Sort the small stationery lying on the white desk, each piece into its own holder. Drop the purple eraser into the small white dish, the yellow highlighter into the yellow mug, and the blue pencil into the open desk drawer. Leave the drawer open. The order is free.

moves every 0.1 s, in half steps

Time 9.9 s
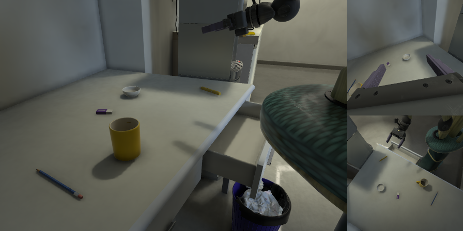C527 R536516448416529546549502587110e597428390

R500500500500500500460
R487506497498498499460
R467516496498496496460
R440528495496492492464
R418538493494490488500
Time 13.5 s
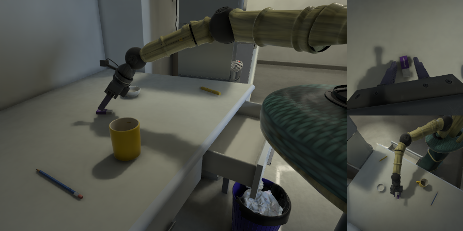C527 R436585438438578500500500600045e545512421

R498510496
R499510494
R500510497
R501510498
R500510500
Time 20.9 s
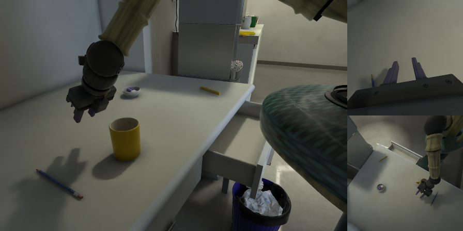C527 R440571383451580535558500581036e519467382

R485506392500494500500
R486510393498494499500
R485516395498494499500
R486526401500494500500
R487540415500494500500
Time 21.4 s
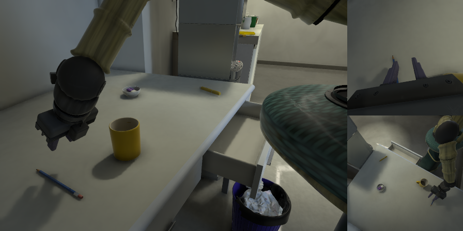C527 R437575355450580532554500584036e511471368

R490548433
R494548459500496500500
R497540482
R499522494
hold
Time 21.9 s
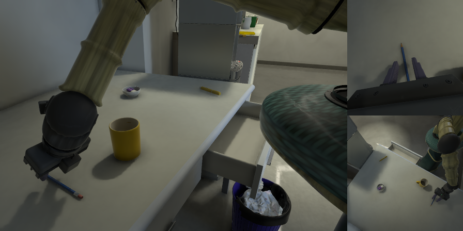C527 R435586345449580531551500586036e505481362

R500500500
hold
hold
R501502498
R504506495500498500500
R504510495
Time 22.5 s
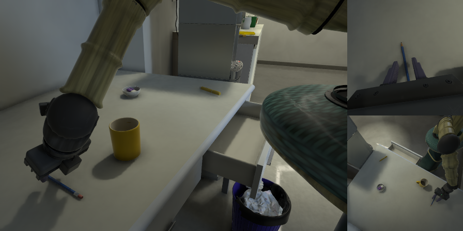C527 R435587344449580531551500586036e505482362

R504508495
R501508496
R501510498
R500512500
R500512500
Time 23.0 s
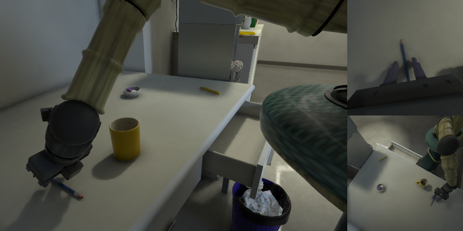C527 R436590344449580530551500586036e504484362

R500508500
R500506500
R500506500
R500506500
R500500500
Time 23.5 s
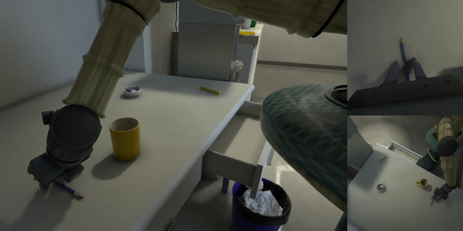C527 R436591344448580530551500586036e504485362

hold
hold
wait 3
R500500500500500500464
hold
hold
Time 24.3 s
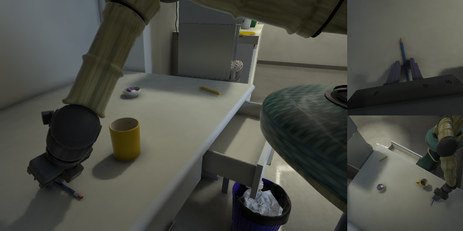C527 R435591344448580530551500586015e504485362

hold
hold
hold
R500490500
R502468501500502500500
R505440504500508500500
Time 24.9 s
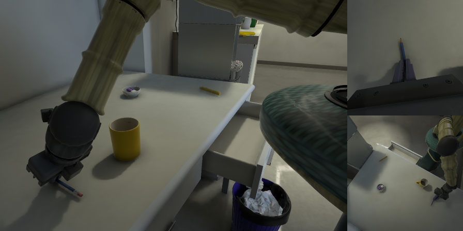C527 R436588344449580531551500586006e504483362

R511414512500516500500
R524404522500520500500
R542406534500524500500
R560422546500524500500
R575440556500524500500
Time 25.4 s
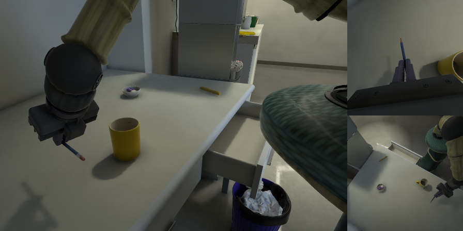C527 R444565351455580539566500575006e514463365

R585462564500526500500
R589480568500526497500
R592492570500526497500
R594498571500524500500
R592500570500524500500
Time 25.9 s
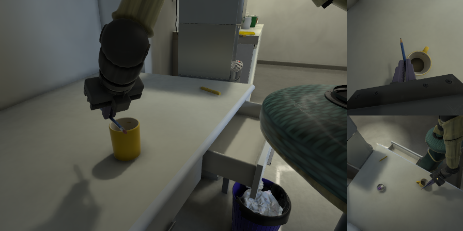C527 R466560367464580548580500560006e526451372

R592500570501524498500
R591500569501524498500
R592500567500526500500
R594500569500526500500
R594500569500524500500
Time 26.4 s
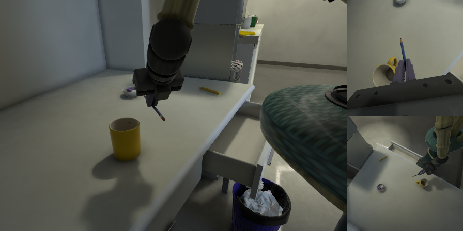C527 R493560388477580555592500538006e537444380

R591500569500522500500
R594500569498524499500
R592498567501524498500
R592498567501524498500
R592500567500522500500
